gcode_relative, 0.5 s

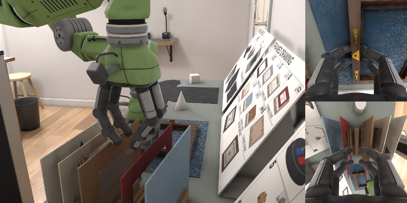R 570 -310 179, -4 1 -100, -99 14 4, 14, tips 18 -15 147, 18 15 146, -18 15 146, -18 -15 146. L 514 -60 18, 1 2 -100, 4 100 2, 15, tips 19 14 146, 18 -17 146, -18 -15 146, -18 18 147. Base. Camera 725 -710 383, -26 91 -33, 96 26 -4

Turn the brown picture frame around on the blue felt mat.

T1 G91 G1 X0.0 Y0.0 Z0.0 A0.0 B0.0 C0.0 S14.0
T2 G91 G1 X-48.4 Y20.5 Z0.1 A-0.2 B0.0 C-35.4 S0.4
T2 M100 (ring) 0.0 -1.4 -0.9
